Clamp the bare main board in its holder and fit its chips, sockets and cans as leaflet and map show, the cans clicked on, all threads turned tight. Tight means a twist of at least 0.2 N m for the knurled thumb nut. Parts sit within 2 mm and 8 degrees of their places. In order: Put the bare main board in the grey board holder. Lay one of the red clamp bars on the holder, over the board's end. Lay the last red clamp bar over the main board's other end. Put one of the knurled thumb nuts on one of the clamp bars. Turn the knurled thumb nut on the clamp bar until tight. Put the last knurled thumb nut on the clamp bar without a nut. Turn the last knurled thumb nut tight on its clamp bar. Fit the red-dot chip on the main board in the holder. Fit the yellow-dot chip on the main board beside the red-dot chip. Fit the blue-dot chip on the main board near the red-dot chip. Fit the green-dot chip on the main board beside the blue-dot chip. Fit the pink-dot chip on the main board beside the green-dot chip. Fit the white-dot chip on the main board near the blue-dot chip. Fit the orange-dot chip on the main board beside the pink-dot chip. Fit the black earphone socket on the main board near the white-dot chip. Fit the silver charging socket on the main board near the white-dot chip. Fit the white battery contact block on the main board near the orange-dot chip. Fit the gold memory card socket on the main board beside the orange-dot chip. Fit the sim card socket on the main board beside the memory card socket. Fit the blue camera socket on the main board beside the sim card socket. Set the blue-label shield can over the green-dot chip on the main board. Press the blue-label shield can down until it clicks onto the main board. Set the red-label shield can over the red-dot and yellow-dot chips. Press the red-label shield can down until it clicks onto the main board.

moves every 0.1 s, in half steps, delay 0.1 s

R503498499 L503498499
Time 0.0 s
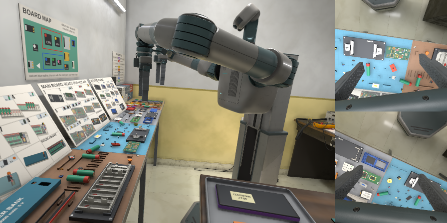C513 R489525540500600500526500403128e505471622 L475536453500600500526500403128e518481380

B504499499
B514496498
B526492495
B537489493
B544488492
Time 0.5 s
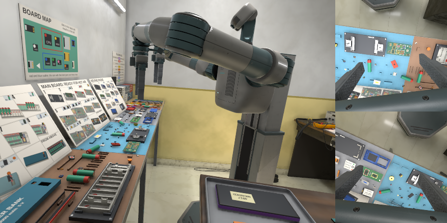C513 R485525541500600500525500403128e501471623 L471535453500600500525500403128e511481381

B545487493
B540488493
B531491494
B519495496
hold
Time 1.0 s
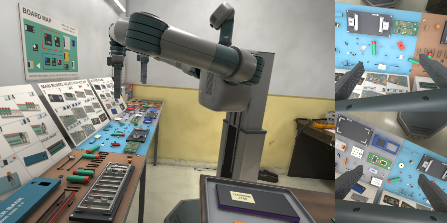C513 R461526546501600500522500403128e483471627 L445536458501600500522500403128e487480384

hold
R506496496
hold
hold
hold
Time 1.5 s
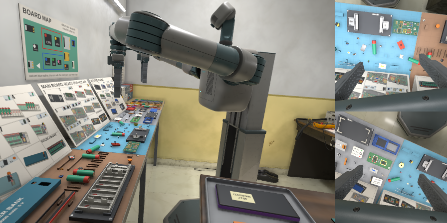C513 R462525546500600500522500403128e482471627 L446536458500600500522500402128e485480384

hold
hold
R505504485500512500464 L504498488500482500500
R504512470501526503500 L502498479500464500500
R504524448502542501500 L499500462500440500500
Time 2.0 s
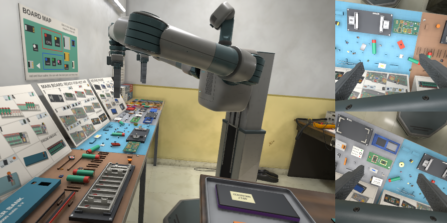C513 R462526545500600500520500402107e481471627 L445536458500600500526500403128e485480384

R506534427502554501500 L498500443501422503500
R508546401500560500500e433482419 L498498420501410503500
R509556379500564500500e422482398 L499498401500406500500
R510564364497566501500e416484377 L498498380500404500500
R511568358497566501500e416492365 L496500361500404500500
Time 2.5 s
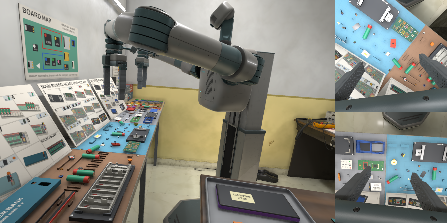C513 R462533531500600501488501401092e471468615 L444536447500600500567500425128e490480376

R510570355497568501500e420494357 L494498352500404500500
R510570355497566501500 L495498345500404500500
R510570355499566502500 L495498345500404500500
R510568355497566501500 L493498344500404500500
R510570355497568501500 L493498344500404500500
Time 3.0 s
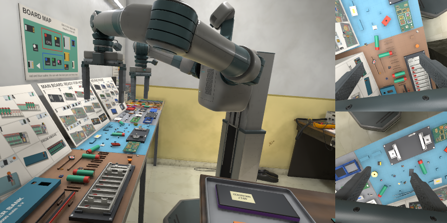C513 R464548501500600501443501418092e456466587 L443536417500600500599500487128e503480360

R510570355497568501500e459528342 L493498344498404499500e563500447
R510570357497568501500e469532339 L495498345498402499500
R510570357497566501500e478534343 L494496347497402501500
R510568357497566501500e486542345 L494498347497404501500
R509570359497566501500e494548347 L493500351497404501500
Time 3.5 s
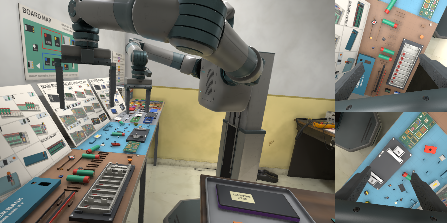C513 R466561474500600501413501451092e448471556 L441536387500600501587499550128e515481349

R508574361497566501500e501552355 L494506365497404501500
R507578367497566501500 L495510385499406502500
R506576391497560501500 L499518419499416502500
R506570418499550502500 L500522446497430501500
R503560450499532502500 L500524473498454499500
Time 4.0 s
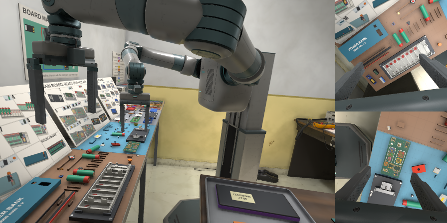C513 R467575450501600501401501488092e449480528 L440538364500600501546499589128e523482344

R502550474 L501518489498474499500
R501538489 L501512498
R500526496497502501500
R501516498
R502510501
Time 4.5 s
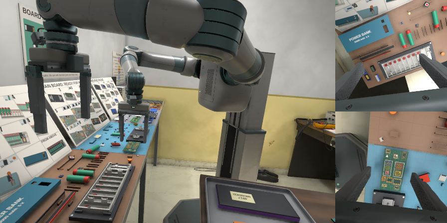C513 R468584443501600501400501502092e450487521 L440542360501600500527500596128e523484343

hold
hold
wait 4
R502496505 L504496504
L504494506
hold
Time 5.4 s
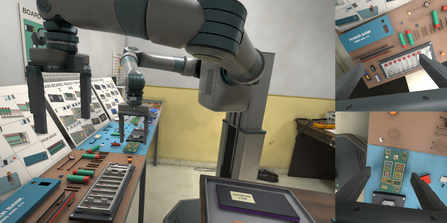C513 R468586443500600500400500502092e450488521 L440542360501600500527500596128e523484343

hold
hold
hold
R501500503499500502478
R501504503
R498508504
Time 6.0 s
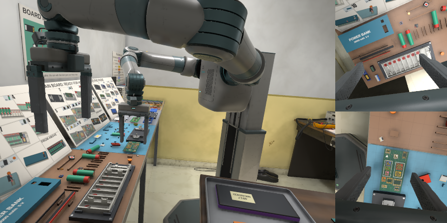C513 R468586443500600500400500502092e450488521 L440541361501600500527500596128e523484343

R496512504
R496512504
R496514504
R498514504
R499514502500502500500
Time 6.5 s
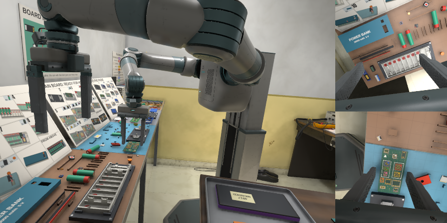C513 R467588444500600500400500502070e449490521 L440541361501600500527500596128e523484343

R501512503
R501512503
R501508503
R501506503
hold
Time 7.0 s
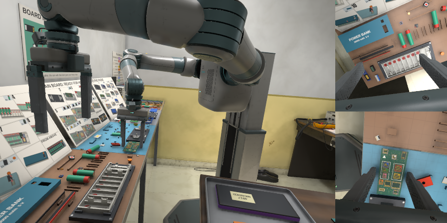C513 R467591444500600500400500503070e449492521 L440541361501600500527500596128e523484343

hold
R502500501
hold
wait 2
R501498503500500500460
R501498503500500500460
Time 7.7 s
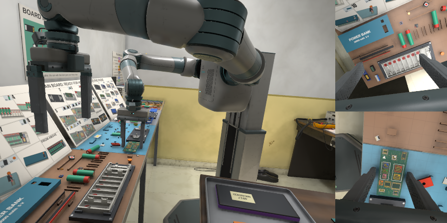C513 R467591444500600500400500503070e449492521 L440541361501600500527500596128e523484343

R501498503500500500460
R501498503500500500490
R501498503500500500490
R501498503499500502490
R504494502
R504488502
R504478502
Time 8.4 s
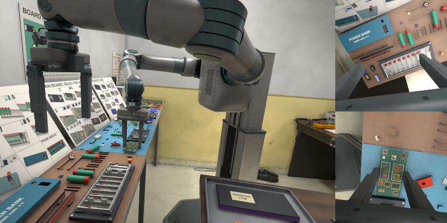C513 R467591444500600500400500503057e449492521 L440541361501600500527500596128e523484343

R503462504
R503446513
R503432533
R505432561
R505442597e487452592
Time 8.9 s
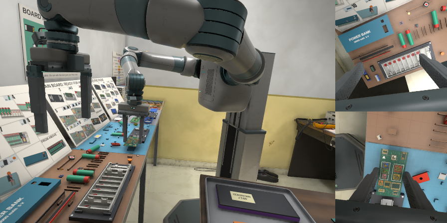C513 R467584445499600500400499503057e449487523 L440542361501600500527500596128e523484343

R508460625e486458616
R509476646501500498500e489472629
R509490646e492484631
R509498628e497494613
R509504603e500498594
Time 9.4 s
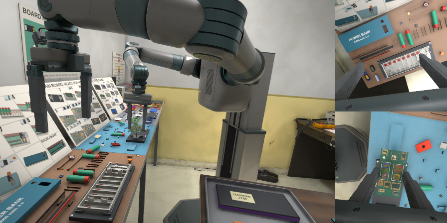C513 R468577467499600499400499503057e447479544 L440541361501600500527500596128e523484343

R507508575e501500570
R504510554
R504512536
R503512521
R503510513
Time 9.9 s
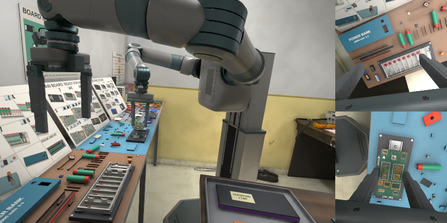C513 R468578482500600500400500503057e447479558 L440541361501600500527500596128e523484343

hold
hold
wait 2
R501500503
R499502502
R496504503498500499500
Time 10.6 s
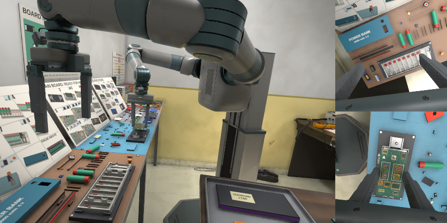C513 R468580483500600500400500503057e447480559 L440541361501600500527500596128e523484343

R496508503
R498510504
R501514503
R504514502
R504516502
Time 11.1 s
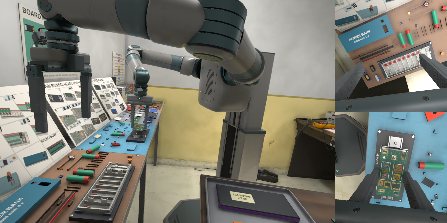C513 R468581483500600500400500503057e446482559 L440541361501600500527500596128e523484343

R502514501
R501514503
R501514503
R501514503
R502514501
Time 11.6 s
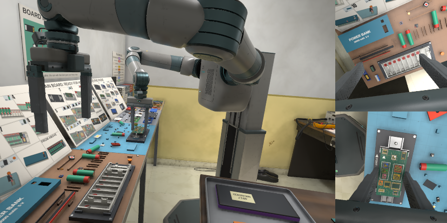C513 R468585483500600500400500503057e446484559 L440541361501600500527500596128e523484343

R502514501
R502514501
R501510503
R501508503
hold
